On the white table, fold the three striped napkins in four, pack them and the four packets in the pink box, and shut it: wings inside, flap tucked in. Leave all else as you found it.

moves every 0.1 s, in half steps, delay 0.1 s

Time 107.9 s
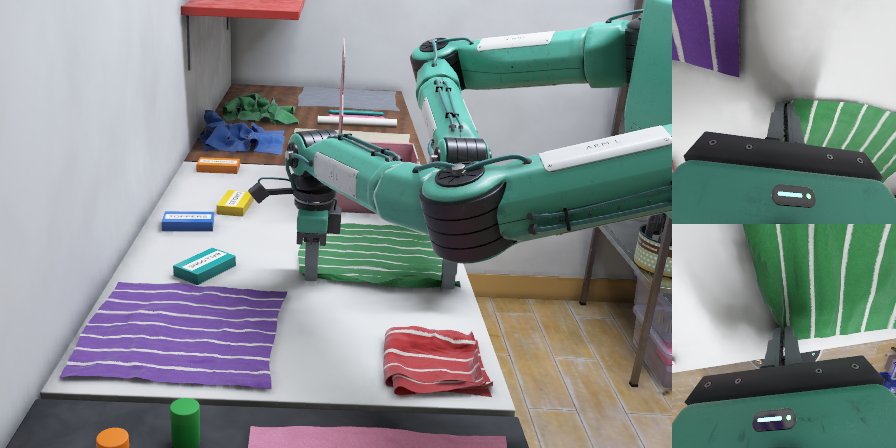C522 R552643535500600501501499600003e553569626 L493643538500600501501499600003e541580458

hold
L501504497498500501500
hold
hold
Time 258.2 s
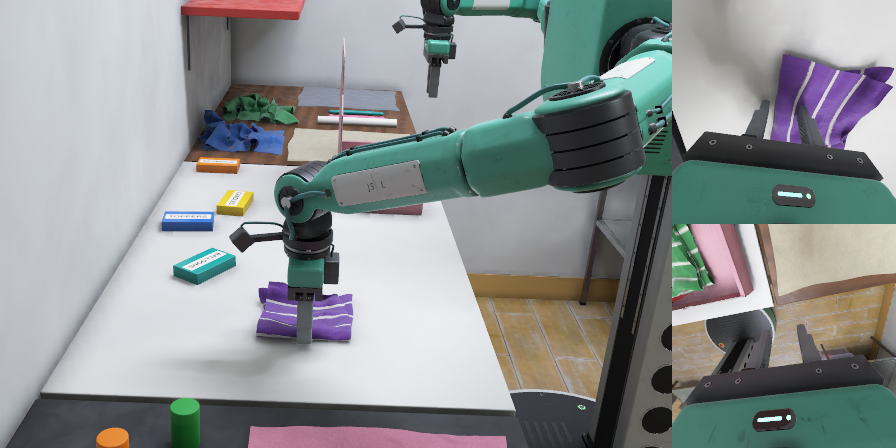C522 R560599698500600500501500600036e637547751 L493641491500600504500496600040e566552443

L500506500
L500506500
L502506499
L502504499
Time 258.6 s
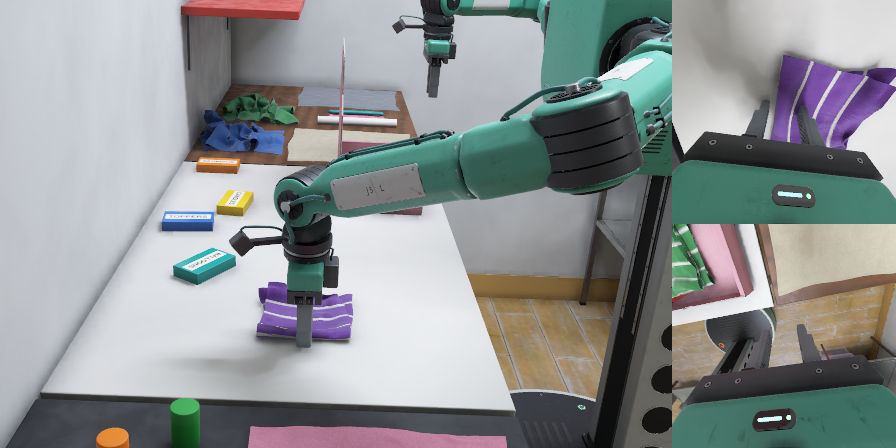C522 R560599698500600500501500600036e637547751 L492642491500600504500496600040e566553443

L502506499
hold
hold
L502506499500500500492
hold
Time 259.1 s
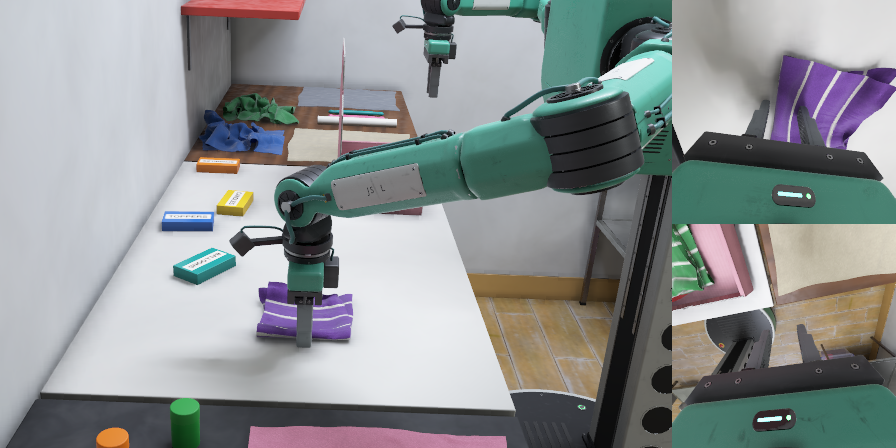C522 R560599698500600500501500600036e636547751 L492643491500600504500496600040e566553443

L502504499500500500492
hold
L503506496500500500492
hold
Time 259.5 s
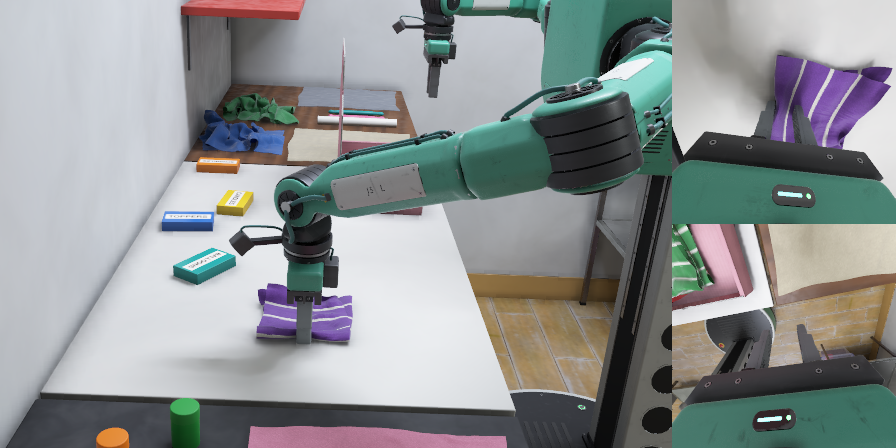C522 R560599698500600500501500600036e636547751 L492642491500600505500495600026e566553443

L504506498500500500492
hold
L504506498499500498495
hold
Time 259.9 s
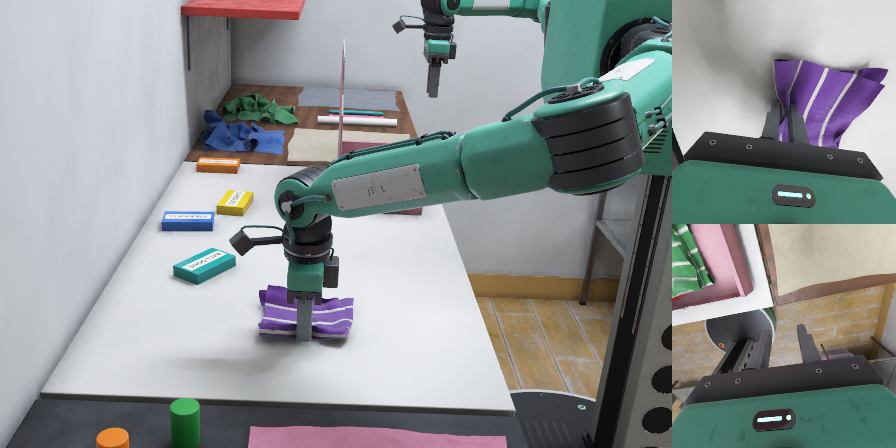C522 R560599698500600500501500600036e636547751 L492642491499600505500495600012e566553443

L504506498500500500497
hold
L504504498
hold
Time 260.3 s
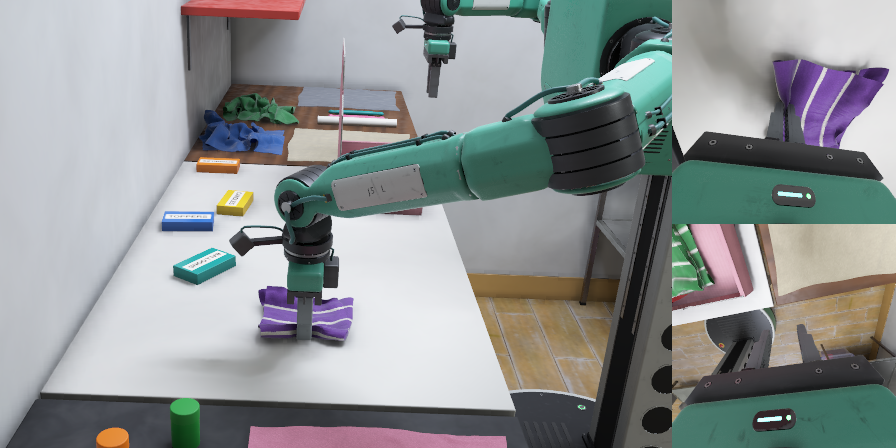C522 R560599698500600500501500600036e636547751 L492642491499600505500495600004e566553443

L504506498499500498497
hold
hold
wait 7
L503494501
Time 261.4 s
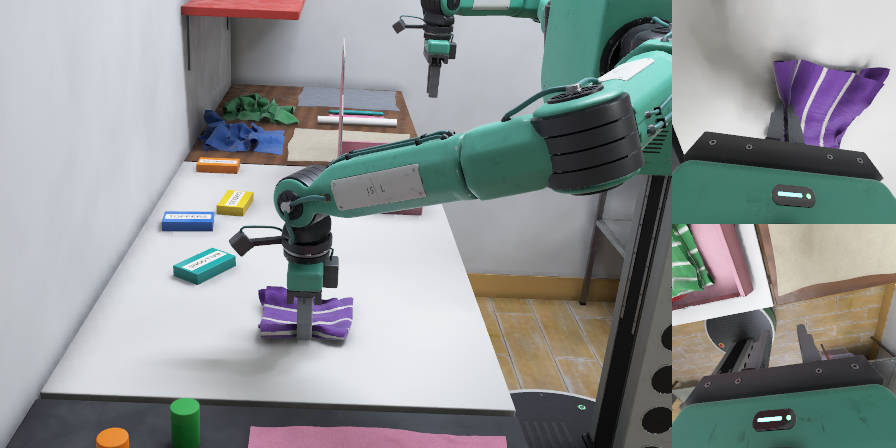C522 R560599698500600500501500600036e636547751 L492642491500600505500495600003e566553443

L504482503
L503466505
L503454510498498501500
L502442517
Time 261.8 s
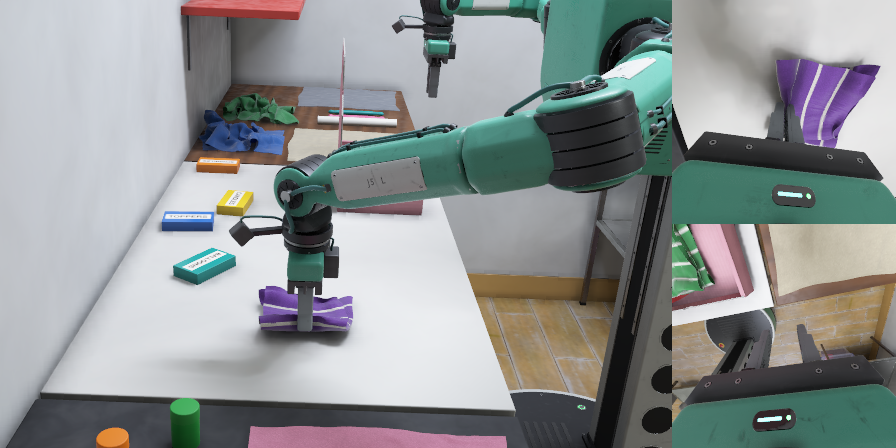C522 R560599698500600500501500600036e636547751 L493638492500600505500495600003e567552443

L501434524496500500500
L501432530493500499500
L503432534e482468513
L503434534497500499500
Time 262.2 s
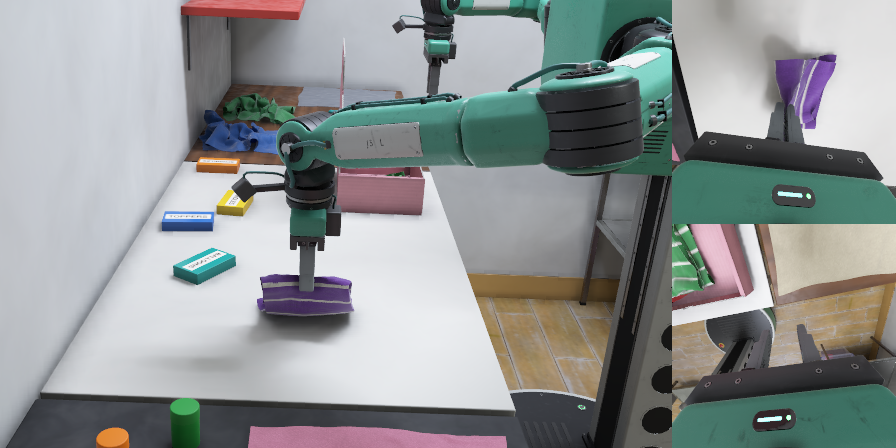C522 R560599698500600500501500600036e636547751 L493622498500600501499499600003e565546444

L504432536
L508434539
L509438540
L511444546498502501500
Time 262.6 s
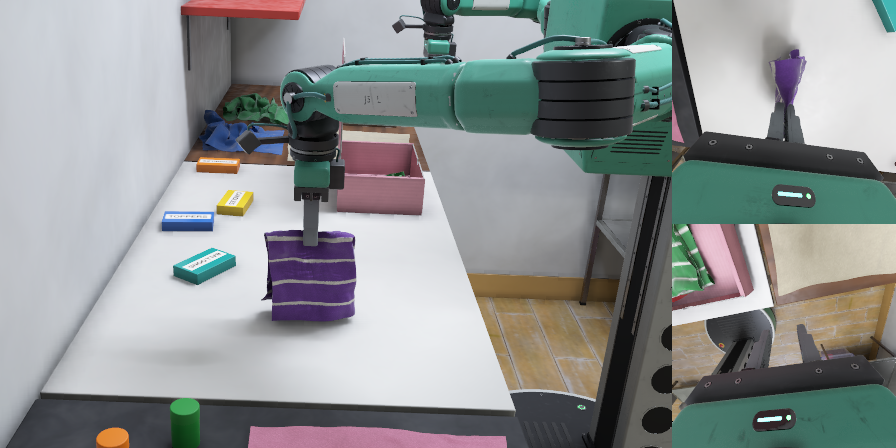C522 R560599698500600500501500600036e636547751 L494610505500600500499500600003e564542445

L515452548
L511472532
L505490511
L502500499503500501500
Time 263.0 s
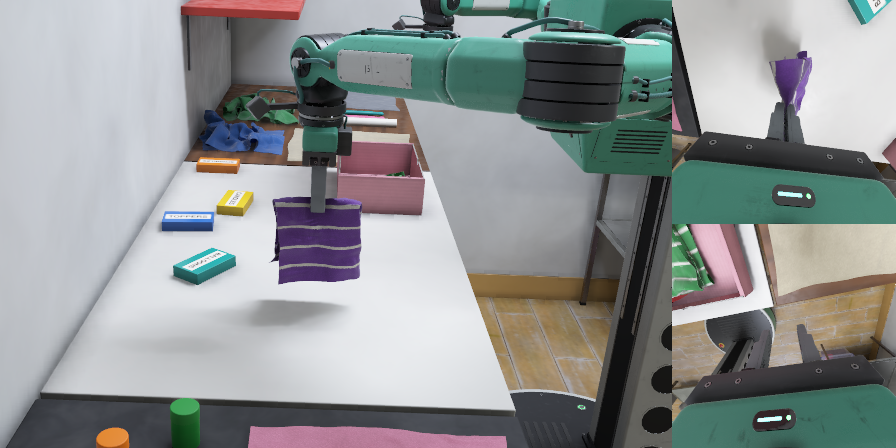C522 R560599698500600500501500600036e636547751 L496602513500600499500501600003e561539448

L501500497
hold
hold
hold
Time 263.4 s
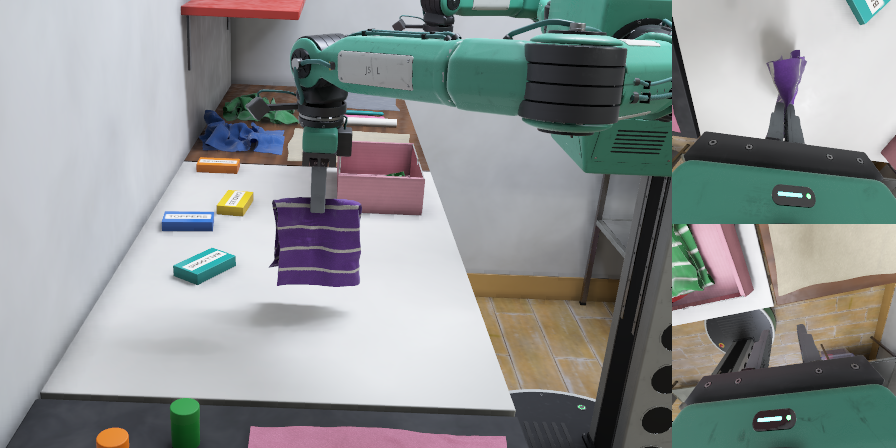C522 R560599698500600500501500600036e636547751 L495602513499600500500500600003e561539447

hold
hold
hold
hold
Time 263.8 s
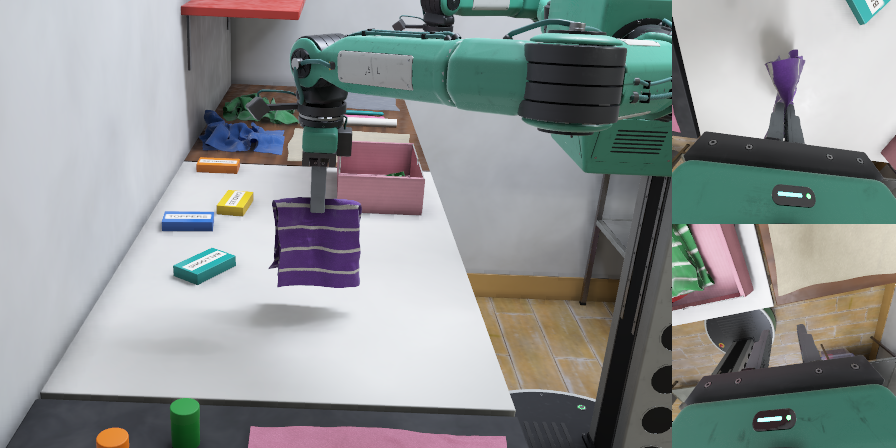C522 R560599698500600500501500600036e637547751 L495602513499600500500500600003e561539447

hold
hold
hold
hold
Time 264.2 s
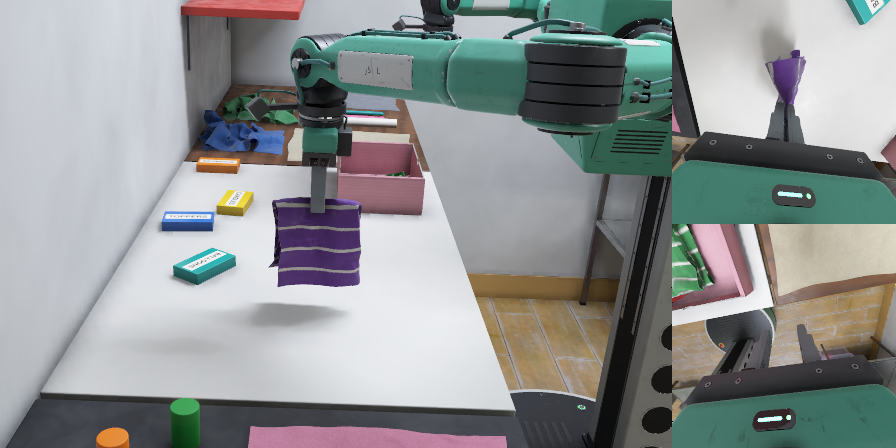C522 R560599698500600500501500600036e637547751 L495602513499600500500500600003e561539447

hold
hold
hold
hold
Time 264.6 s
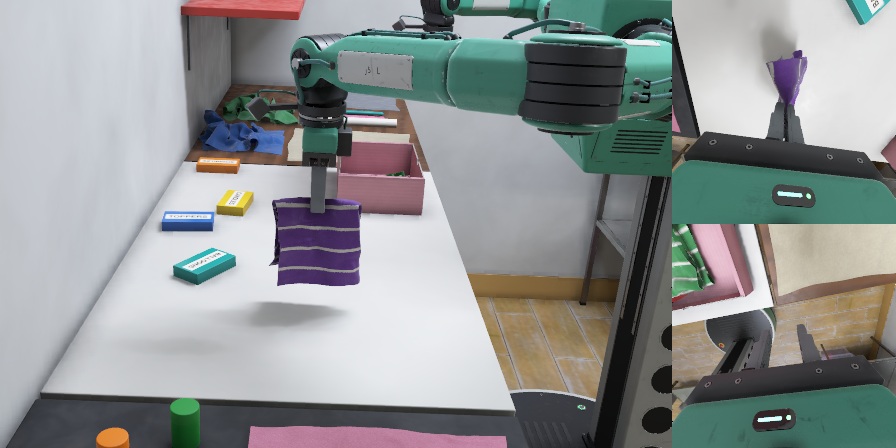C522 R560599698500600500501500600036e637547751 L495602513499600500500500600003e561539447

hold
hold
hold
L511480523
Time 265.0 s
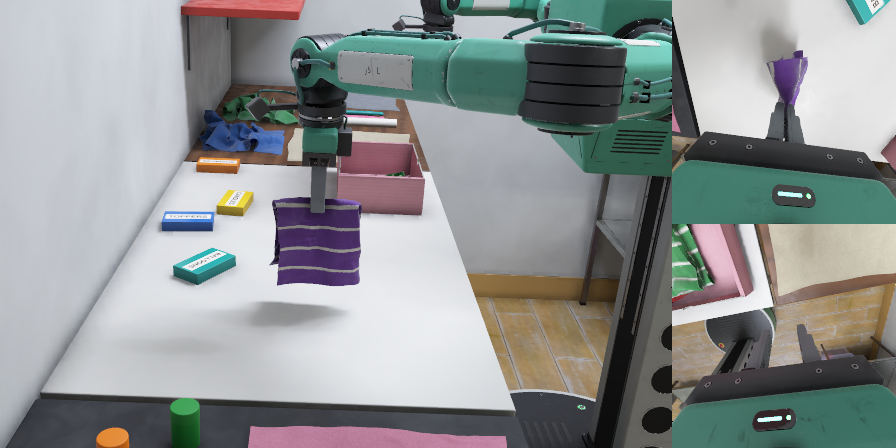C522 R560599698500600500501500600036e637547751 L495602513499600500500500600003e561539447

L522462549499502503500e482476518
L528458562
L531466563
L531472563500502500500
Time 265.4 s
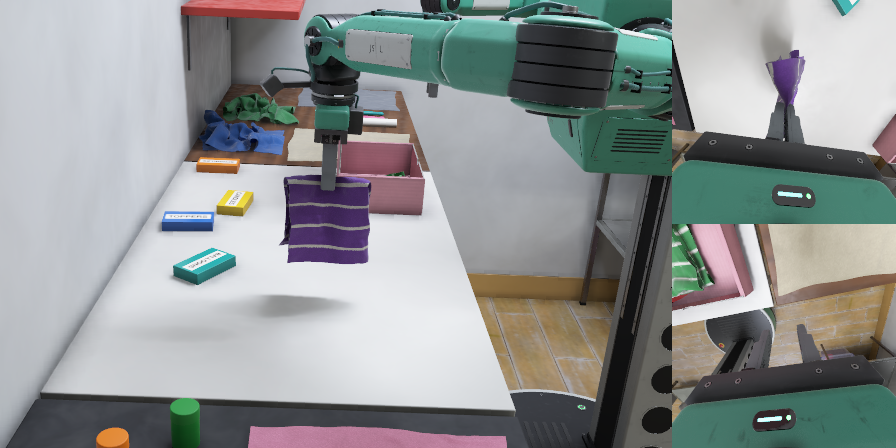C522 R560599698500600500501500600036e636547751 L500595523498600499501501600003e559535450

L531476563501502502500
L531478563501502502500
L530480566501502502500e470476535
L528484566
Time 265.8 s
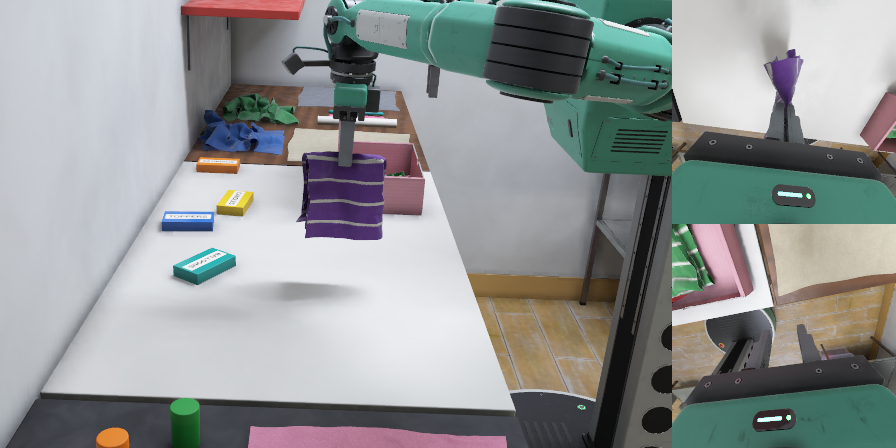C522 R560599698500600500501500600036e636547751 L506591537497600499502501600003e553532455

L529486568
L528488566501500502500
L526488567501502502500
L526488567
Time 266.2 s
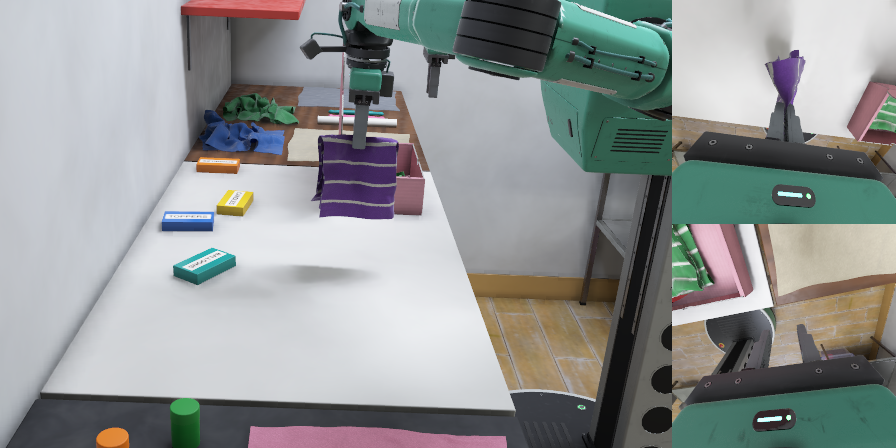C522 R560599698500600500501500600036e636547751 L512588554496600499503501600003e545527466

L527488569e466480554
L526490567501500502500
L524490568
L524490568501502502500
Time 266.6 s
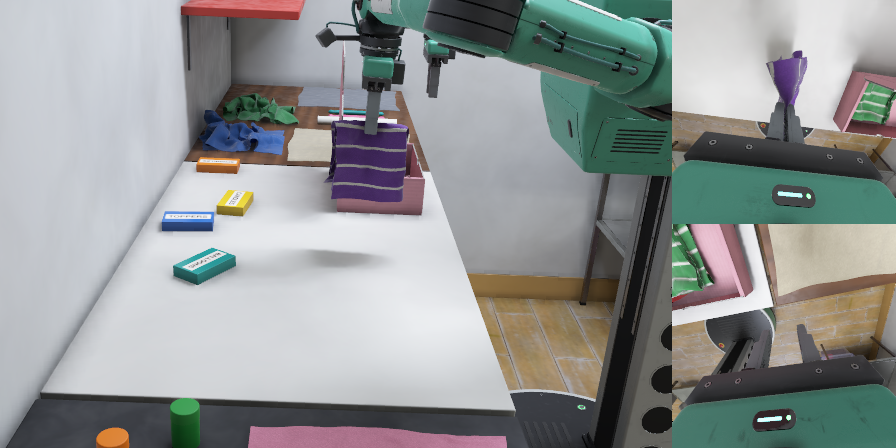C522 R560599698500600500501500600036e636547751 L517586567495600499503501600003e539524475

L524492568
L524492568
L524494568e475484568
L524494568501502502500
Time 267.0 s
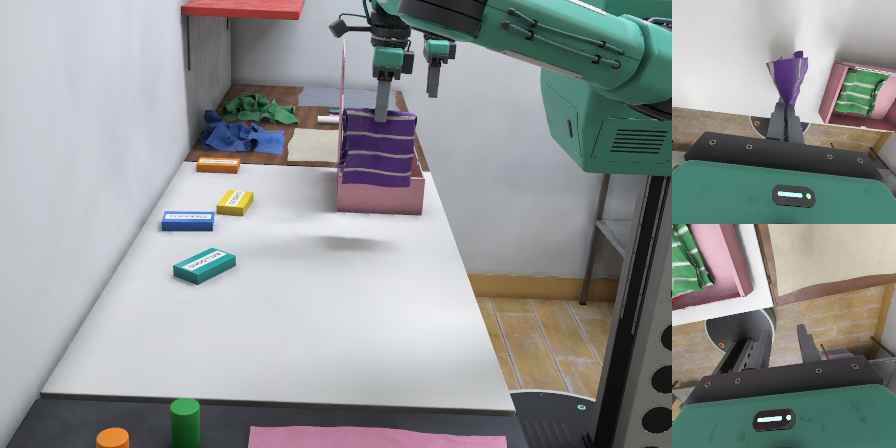C522 R560599698500600500501500600036e636547751 L522584582495600500504501600003e533522489

L523494566
L520496559
L517498548501500502500
L512498534
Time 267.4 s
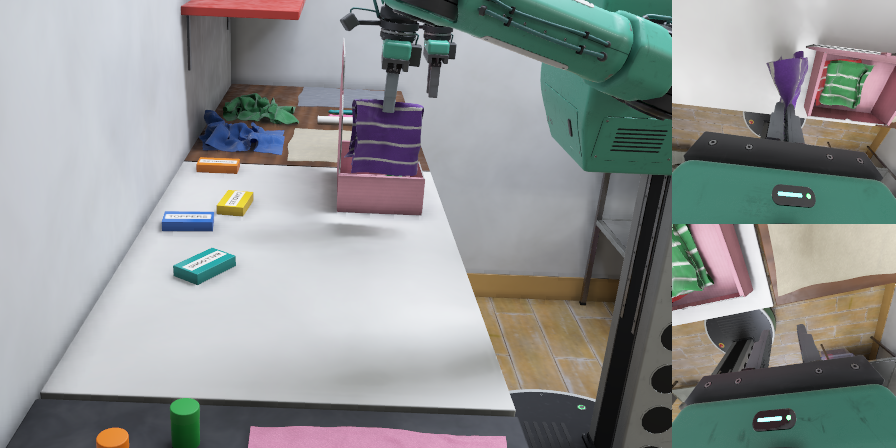C522 R560599698500600500501500600036e636547751 L526584598493600499505501600003e528519505

L510498524
L506498513
hold
hold
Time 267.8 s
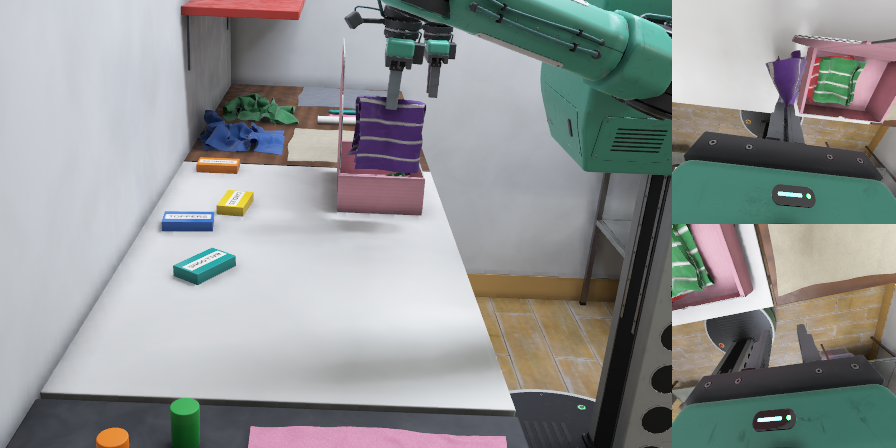C522 R560599698500600500501500600036e636547751 L528584601493600500505501600003e527519509

hold
hold
hold
hold
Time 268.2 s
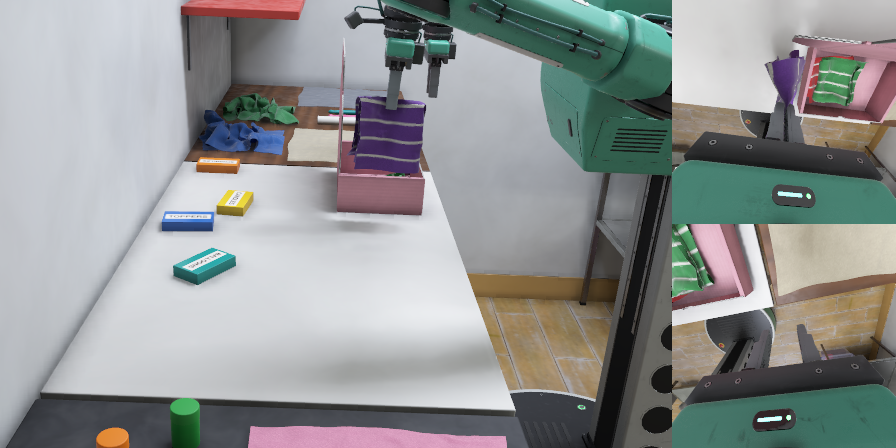C522 R560599698500600500501500600036e636547751 L527584601493600500505500600003e527519509

hold
hold
hold
hold
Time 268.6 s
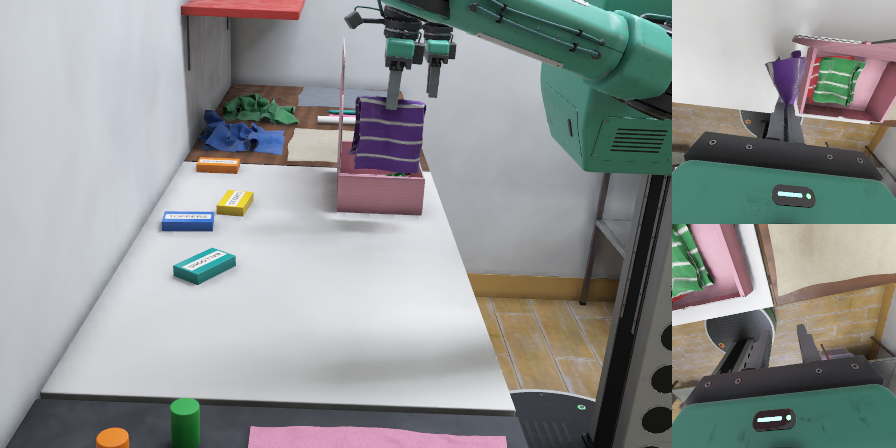C522 R560599698500600500501500600036e636547751 L527584601493600500505501600003e527519509

hold
hold
hold
hold
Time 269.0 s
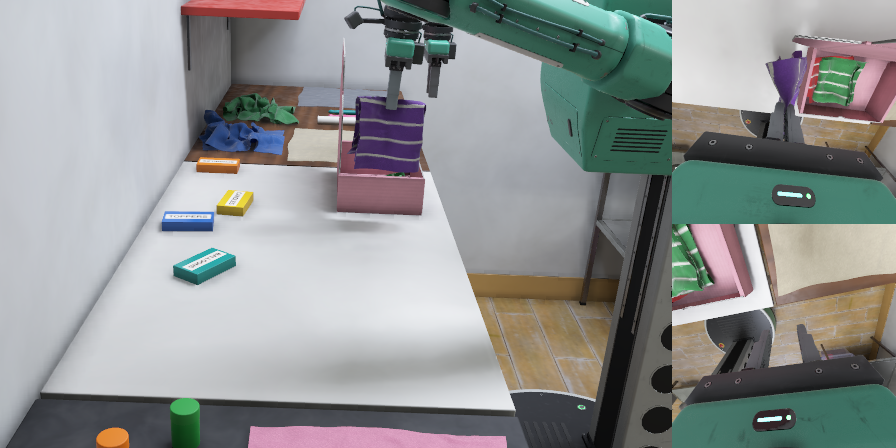C522 R560599698500600500501500600036e636547751 L527584601493600500505501600003e527519509

hold
hold
hold
hold
